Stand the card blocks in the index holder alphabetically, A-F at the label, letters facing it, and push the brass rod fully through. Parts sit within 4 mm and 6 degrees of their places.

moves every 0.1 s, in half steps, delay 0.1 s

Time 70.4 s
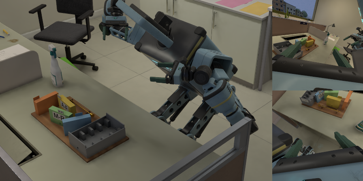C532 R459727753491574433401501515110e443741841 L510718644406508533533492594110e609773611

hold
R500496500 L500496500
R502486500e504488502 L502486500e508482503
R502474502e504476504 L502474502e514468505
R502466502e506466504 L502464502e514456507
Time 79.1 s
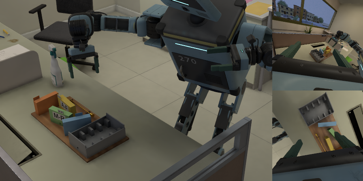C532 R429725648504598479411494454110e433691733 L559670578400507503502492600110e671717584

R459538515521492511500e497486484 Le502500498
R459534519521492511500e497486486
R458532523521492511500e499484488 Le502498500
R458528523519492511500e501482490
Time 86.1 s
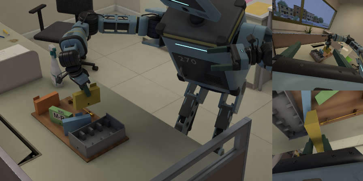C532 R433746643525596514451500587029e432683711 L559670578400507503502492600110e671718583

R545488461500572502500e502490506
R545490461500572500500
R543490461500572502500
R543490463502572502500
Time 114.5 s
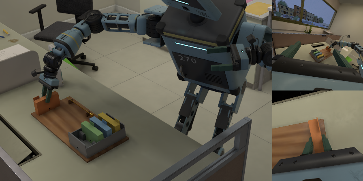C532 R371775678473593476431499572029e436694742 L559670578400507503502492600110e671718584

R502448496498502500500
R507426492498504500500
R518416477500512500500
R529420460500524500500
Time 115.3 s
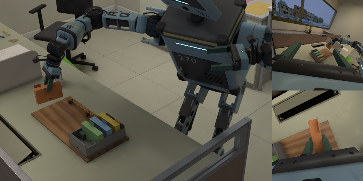C532 R381751663465592484455499589029e435688738 L559670578400507503502492600110e671717584

R558492420498548502500
R560492420498546502500e488474409
R562492420498548502500e493474399
R559492422500548502500e499480392
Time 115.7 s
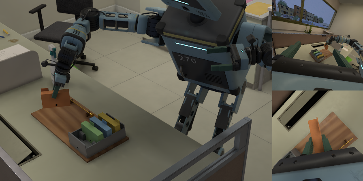C532 R393749645459591496489499599029e432683718 L559670578400507503502492600110e671717584

R561494422500548502500e508482388
R560492420500548504500
R562490420500548504500
R563490422500548504500
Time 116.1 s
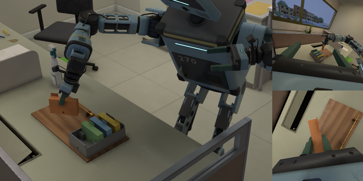C532 R406748628458590512526499597029e435680693 L559670578400507503502492600110e671717583

R563492422502548502500
R563494422502546502500
R561500422502544502500
R557508430502542502500
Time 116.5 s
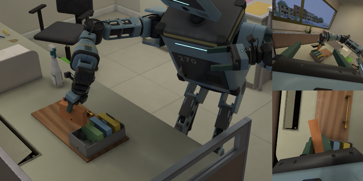C532 R419747611463589527558499581029e446683668 L559670578400507503502492600110e671717583

R544526445500534502500
R529540464500522502500
R513540483500510502500
R504528494
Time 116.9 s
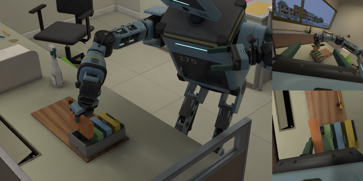C532 R428753600469588535575500567029e456690655 L559670578400507503502492600110e671717583

R500512500500500500500
hold
hold
R500498500
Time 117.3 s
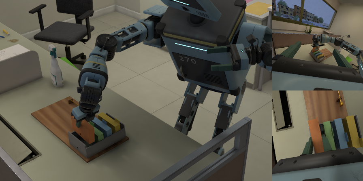C532 R428756600469588535575500566029e456691655 L559670578400507503502492600110e671718583

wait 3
R498506500
R498512500500502500500
R498514500
R500510498
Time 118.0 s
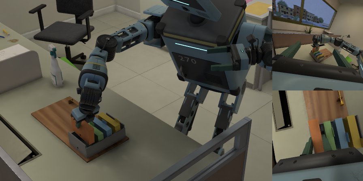C532 R428758600469588536575500566029e457693654 L559670578400507503502492600110e671718583

R502510498
R504510496
R502512498
R500514500
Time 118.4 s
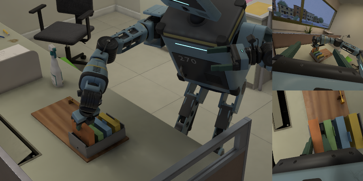C532 R428761599469588536575500566029e457694654 L559670578400507503502492600110e671718583

R498522502496500496500
R496530504492500493500
R496536506489500491500
R496536506490500493500
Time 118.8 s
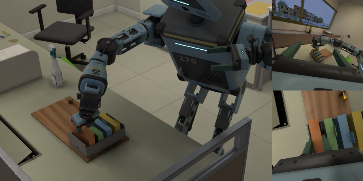C532 R427767600472590532575500566029e455697656 L559670578400507503502492600110e671718583

R496526504494500496500
R498520500
hold
hold
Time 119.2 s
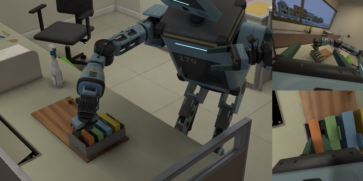C532 R427772601475592529575500566029e454699658 L559670578400507503502492600110e671718583

R500500500
hold
R500502500500500500510
R500502500500500500507
hold
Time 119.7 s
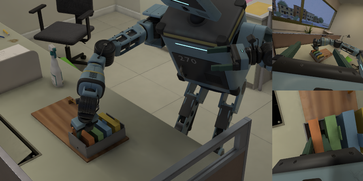C532 R427773601475592529575500566036e454700657 L559670578400507503502492600110e671718583

hold
R500500500
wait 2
R500486500
R500470500
R500444500500498500500e491462511
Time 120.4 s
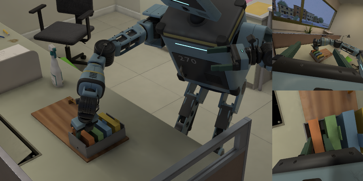C532 R427771601475592529575500566036e453698658 L559670578400507503502492600110e671718583

R500428504498492498497e483450517
R499430512496476496500
R500448524494456494500
R502472532493440489500
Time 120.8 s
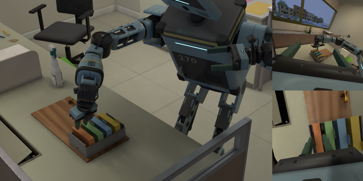C532 R427757603473593524566500575033e447687667 L559670578400507503502492600110e671718584

R502492536493432485500
R504506536493428485500
R506512536495428486500
R507516539499428484500
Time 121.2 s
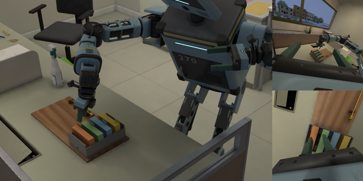C532 R428756610475597505520500598033e437686685 L559670578400507503502492600110e671718584

R507518541501428484500e477506567
R507518541503428484500e484502559
R507516543505428484500
R507514541505428484500
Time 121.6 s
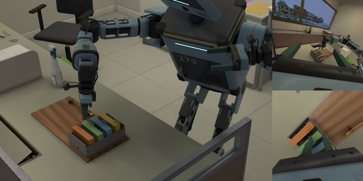C532 R430759619487599496466500594033e433687698 L559670578400507503502492600110e671717584

R507520547509428487500
R507514545511428489500
R507516547513428491500
R505516546513428491500
